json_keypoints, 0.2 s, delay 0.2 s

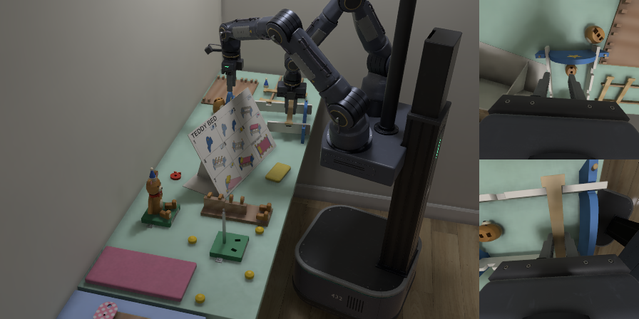R 358 -4 80, 2 -6 -100, -93 -36 0, 20. L 561 114 192, 0 0 -100, 25 -97 0, 37. Base. Camera -421 1804 1191, 40 -72 -57, -87 -49 0
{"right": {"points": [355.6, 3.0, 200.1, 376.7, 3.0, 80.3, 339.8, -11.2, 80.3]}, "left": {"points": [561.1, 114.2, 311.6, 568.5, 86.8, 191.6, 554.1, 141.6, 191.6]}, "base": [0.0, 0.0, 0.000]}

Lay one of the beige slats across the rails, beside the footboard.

{"right": {"points": [356.6, 1.6, 190.4, 369.0, -2.9, 70.7, 350.2, -10.1, 70.7]}, "left": {"points": [561.1, 114.2, 311.5, 568.6, 86.7, 191.5, 554.2, 141.5, 191.4]}, "base": [0.3, -0.2, 0.000]}
